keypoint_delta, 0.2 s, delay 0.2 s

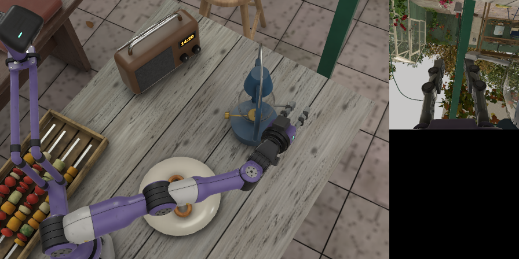R 201 993 562, 55 26 79, -83 17 52, 27. Camera 1133, -6 89 46, 100 6 0

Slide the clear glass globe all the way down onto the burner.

R500514499499501500499501500
